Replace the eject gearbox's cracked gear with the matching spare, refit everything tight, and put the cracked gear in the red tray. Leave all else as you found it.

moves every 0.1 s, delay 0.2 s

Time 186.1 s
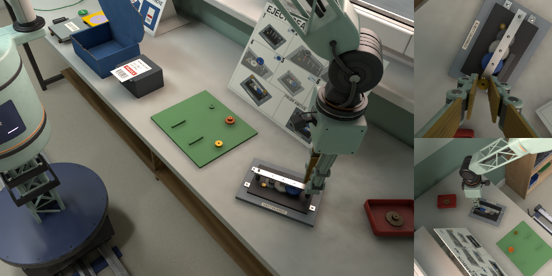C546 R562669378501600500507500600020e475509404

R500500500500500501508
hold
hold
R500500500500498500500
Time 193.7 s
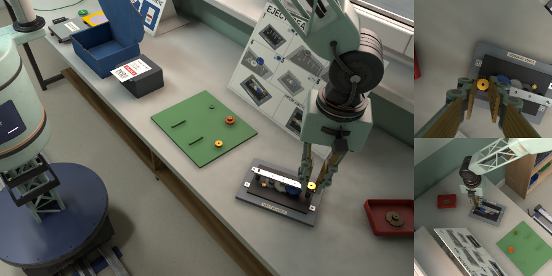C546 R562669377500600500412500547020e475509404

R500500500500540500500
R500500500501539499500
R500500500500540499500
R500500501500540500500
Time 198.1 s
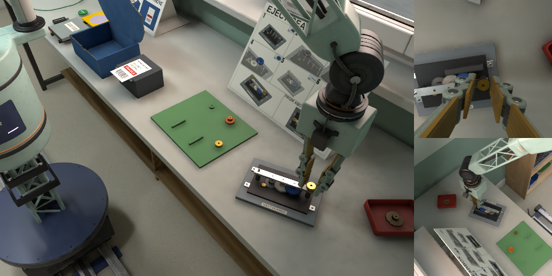C546 R562669378500600500584501446028e475510404

R500499499500461500500
R500500500500460500500
R500500501500460500500
R500500500500463500500
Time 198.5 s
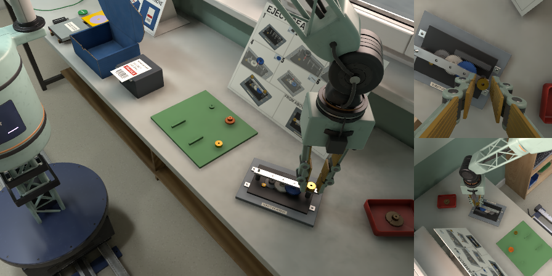C546 R562669378500600500600500505028e475509404

R500500500500477500500
hold
hold
R500500500500501500486
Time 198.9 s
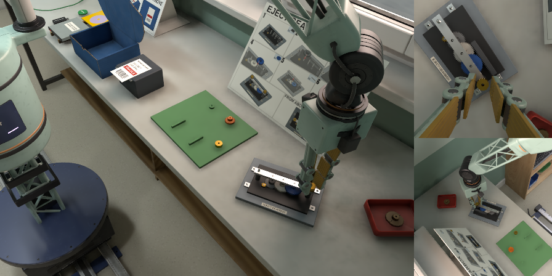C546 R562669378500600500592500540028e475509404

hold
hold
hold
hold
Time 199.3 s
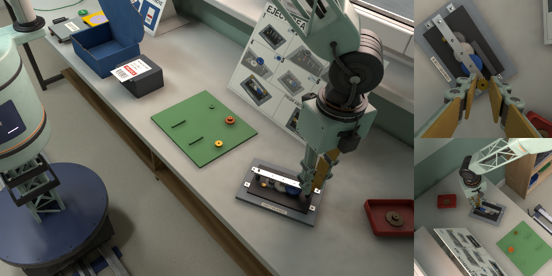C546 R562669378500600500592500539021e475509404

hold
R500500500500503500493
R500500500500517500504
R500500500500532500500
R500500500500539500500
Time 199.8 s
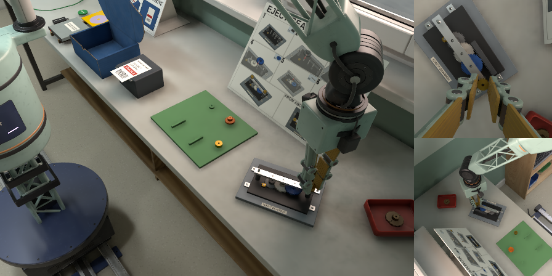C546 R562669378500600500594500534020e475509404

R500500500500539500500
R500500500500540500500
R500500500500540500500
R500500500500540500500
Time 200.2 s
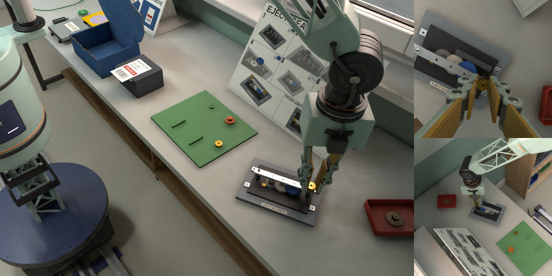C546 R562669378500600500597500477020e475509404

R500500500500540500500
R500500500500539500500
R500500500500540500500
R499500500500540500500
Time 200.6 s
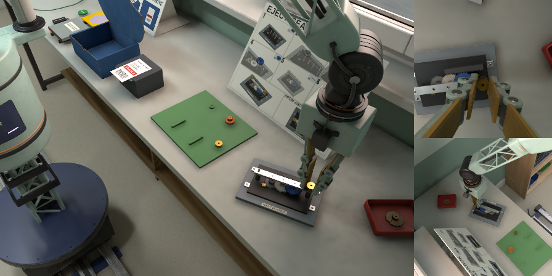C546 R562669378500600500566500425020e475509404

R499500500500540500500
R499500500500540501500
R499500500500540501500
R499500501500540500500
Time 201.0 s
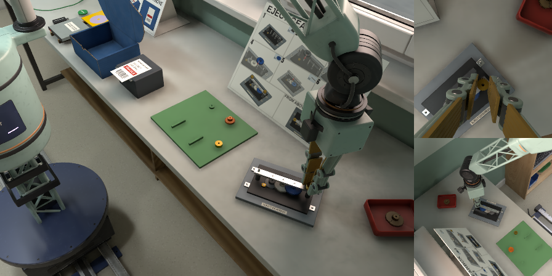C546 R562669378501600500511500401020e475509404

R499500501500540500500
R499500501501540500500
R499500501501540501500
R499500501500540500500
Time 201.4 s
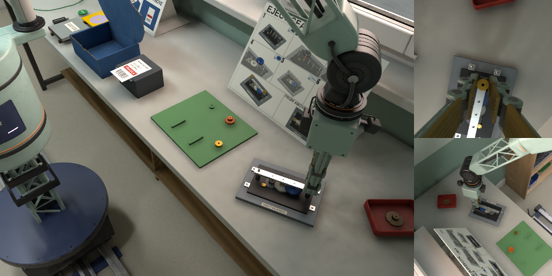C546 R562669377500600500451500413020e475509404

R500500501500540500500
R500500501501539500500
R500500501501539500500
R500500501501540500500
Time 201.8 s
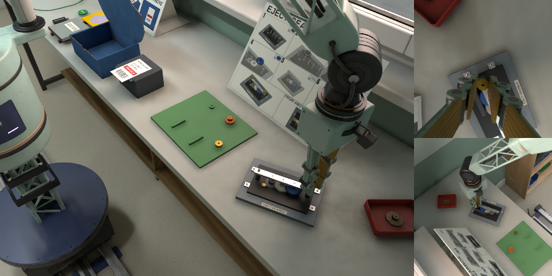C546 R562669377500600499410500457020e475509404

R500500501500540500500
R500500501500540500500
R500500501500540500500
R500500501501540500500
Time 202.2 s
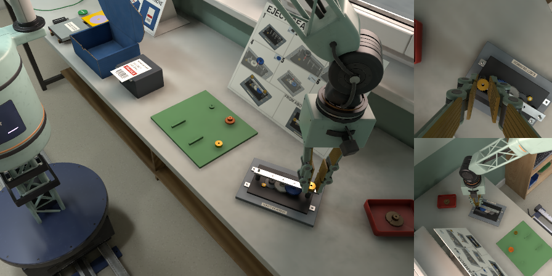C546 R562669377500600499401500516020e475509404

R500500501501539500500
R500500501501539500500
R500500501500540500500
R501500501500540500500
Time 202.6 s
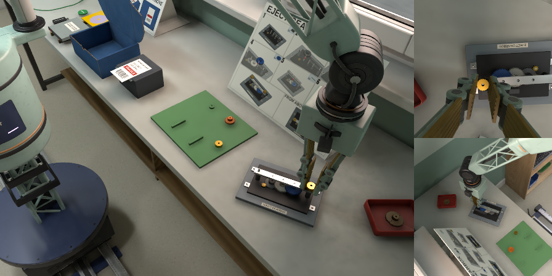C546 R562669377500600500429500570020e475509404

R501500501500540500500
R501500501500540499500
R501500501500535499500
R501500500500519500500
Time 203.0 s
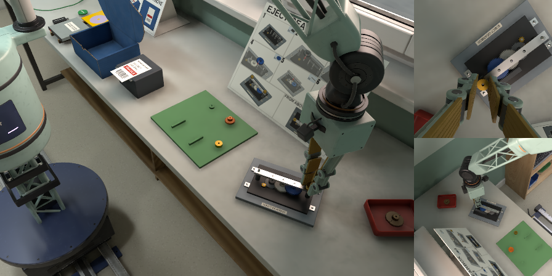C546 R562669377500600500482500598020e475509404

R501500500500506500500
hold
hold
R501500501500499500510
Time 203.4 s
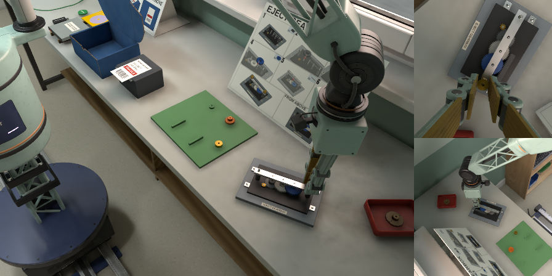C546 R562669378500600500508500600020e475509404

R501500501501499500508
hold
R500500499500500500500
R500500499500495500500
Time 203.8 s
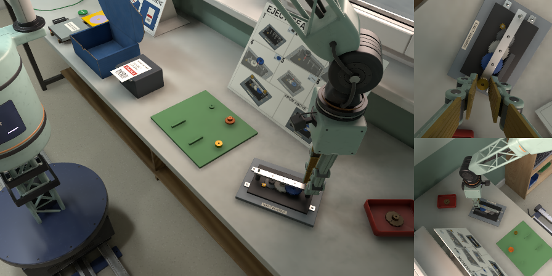C546 R562669378500600500507500600031e475509404

R500500500500479500500
R500500500500465500500
R500500500500460500500
R500500500500459500500
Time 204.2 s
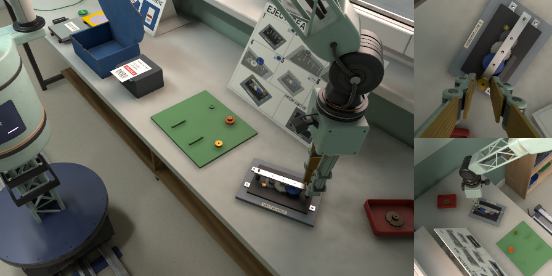C546 R562669378500600500486500599028e475510404

R500500500500459500500
R500500500500460500500
R500500500500460500500
R500500500500460500500
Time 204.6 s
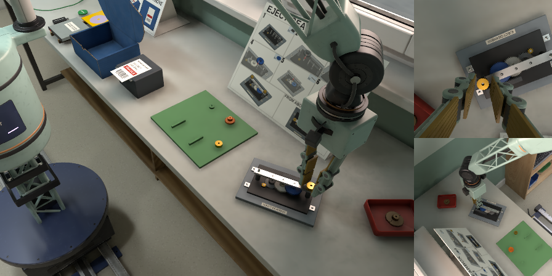C546 R562669378500600500431500572028e475510404

R500500500500460500500
R500500500500460500500
R500500500500460500500
R500500500500460500500
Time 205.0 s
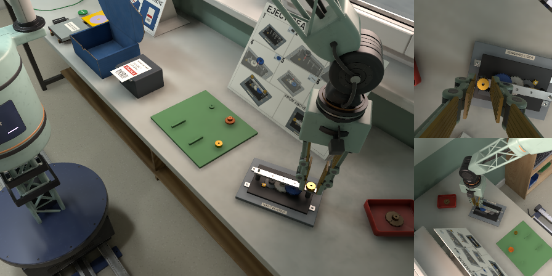C546 R562669378500600500402500518028e475510404

R500500500500459500500
R500500500500459500500
R499500500500460500500
R499500500500460500500
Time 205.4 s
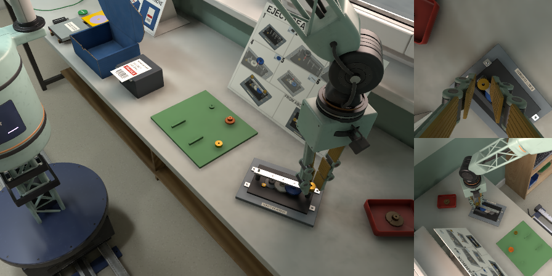C546 R562669378500600500410500457028e475509404

R500500500500459500500
R500500500500460500500
R500500500500460500500
R500500500500460500500
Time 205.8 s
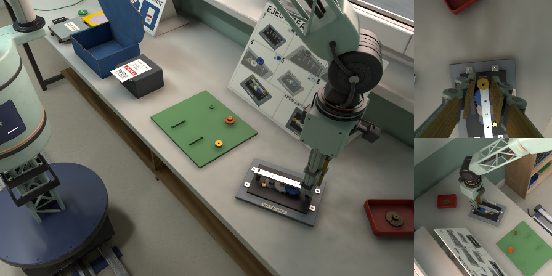C546 R562669378500600500451500413028e475509404

R500500500500460500500
R500500500500460500500
R500500500500459500500
R500500500500459500500
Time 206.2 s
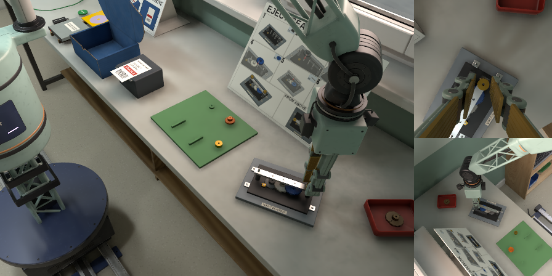C546 R562669378500600500511500401028e475509404

R500500500500460500500
R500500500500460500500
R500500500500459500500
R500500500500460500500
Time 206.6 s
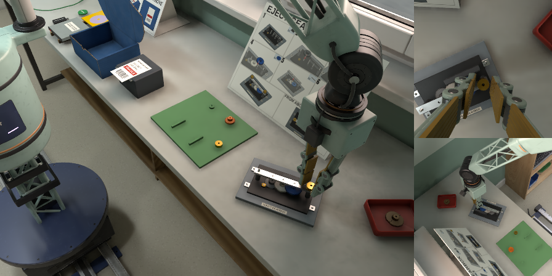C546 R562669378500600500567500426028e475509404

R500500500500460500500
R500500500500459500500
R500500500500459500500
R500500500500460500500
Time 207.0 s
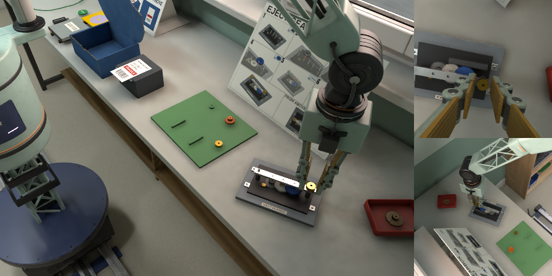C546 R562669378500600500598500478028e475509404

R500500500500460500500
R500500500500460500500
R500500500500460500500
R500500500500460500500
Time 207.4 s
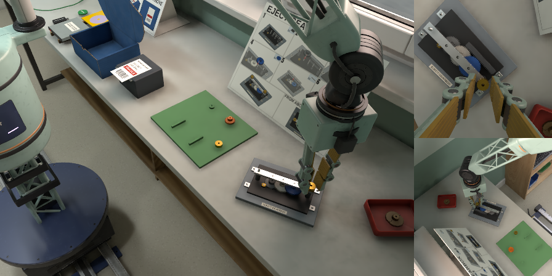C546 R562669378500600500592500540028e475510404

R500500500500460499500
R500500500500472499500
R500500500500489500500
R500500500
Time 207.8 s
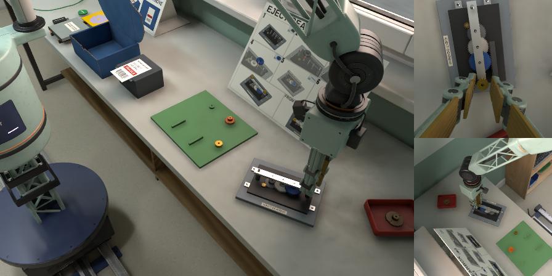C546 R562669378500600500554500584028e475509404

R500500500500500500472
hold
hold
hold
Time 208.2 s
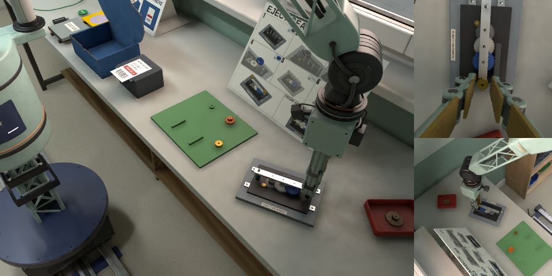C546 R562669378500600500549500587028e475509404

hold
hold
R500500500500501500500
R500500500500513500500
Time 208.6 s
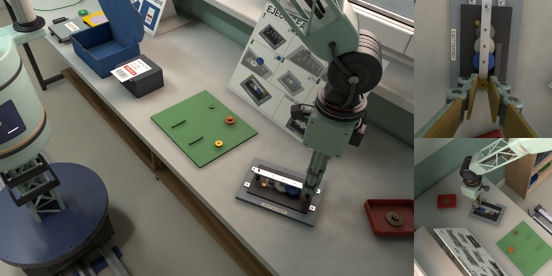C546 R562669378500600500550500587020e475509404

R500500500500529500500
R500500500500537500500
R500500500500539500500
R500500501500539500500
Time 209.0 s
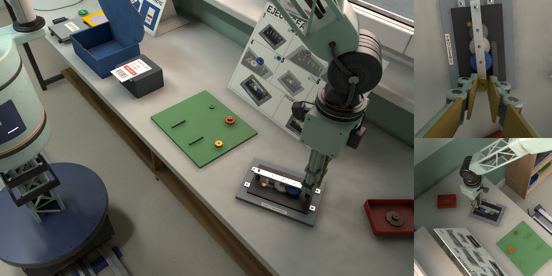C546 R562669378500600500572500569020e475509404

R500500500500540500500
R500500500501540500500
R500500500501540500500
R500500500500539500500
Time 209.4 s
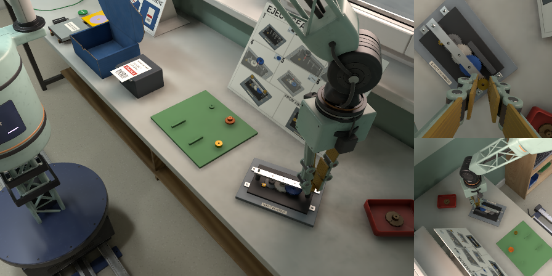C546 R562669378500600500599500515020e475509404

R500500500500539500500
R500500500500540500500
R500500500500540500500
R500500501500540500500
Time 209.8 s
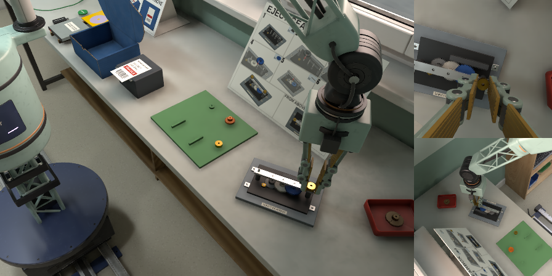C546 R562669378500600500590500456020e475509404

R500500500500539500500
R500500500500539500500
R500500500500540500500
R500500500501540500500
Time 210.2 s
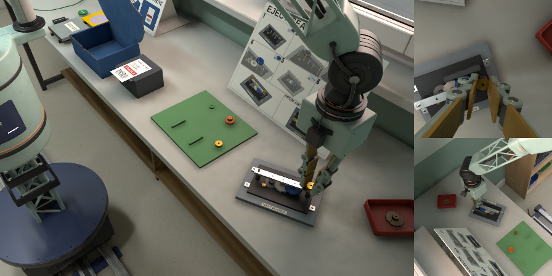C546 R562669378500600500548500413020e475509404

R500500500500539500500
R500500500500540500500
R500500501500540500500
R500500500500539500500
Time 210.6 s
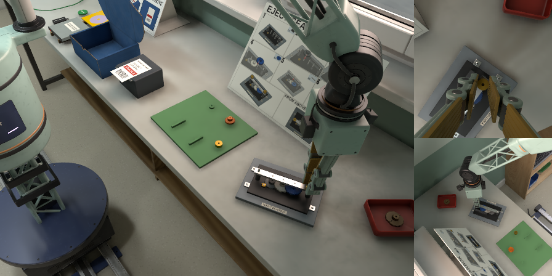C546 R562669378500600500489500401020e475510404

R500500500500540500500
R500500500500540500500
R500500501500540500500
R500500501500539500500
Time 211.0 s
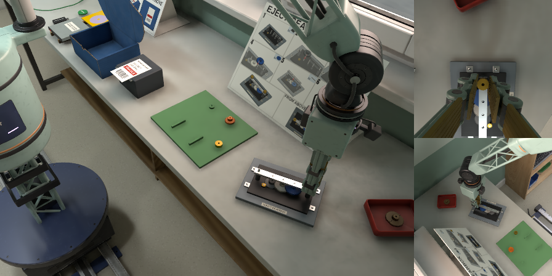C546 R562669377500600500434500425020e475510404

R500500501500539500500
R500500500500540500500
R500500500500540500500
R500500501500540500500
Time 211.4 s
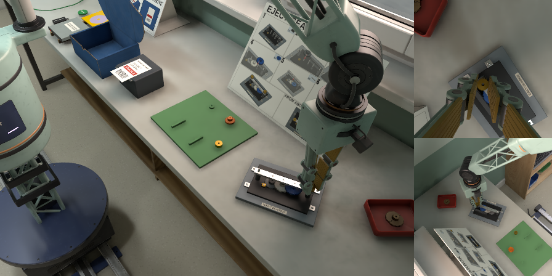C546 R562669377500600500403500475020e475510404

R500500501500540500500
R500500500500540500500
R500500500501541500500
R500500500500541500500
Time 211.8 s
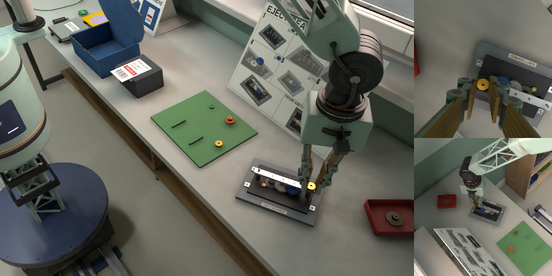C546 R562669378500600500406500535020e475510405

R500500500500539500500
R500500500500526500500
hold
hold
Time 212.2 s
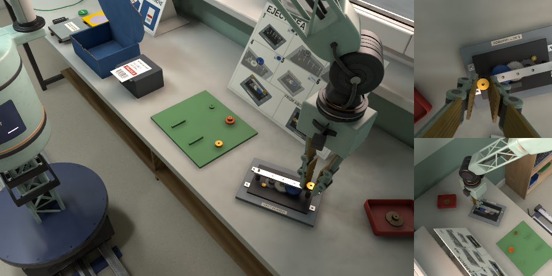C546 R562669378500600500440500580020e475510404

hold
R500500500500500500510
R500500500500500500509
hold
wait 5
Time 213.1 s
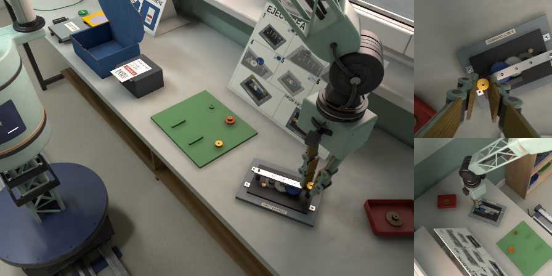C546 R562669378500600500443500582020e475510404

R500496500
R500490500
R497483502499497498500
R491478507498491496500
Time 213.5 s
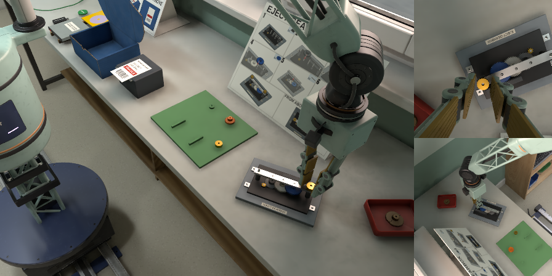C546 R562668378500600500443500582029e475509404

R484479512497483493500
R480485516494474489500
R476492518492469486500
R475496519490469486500
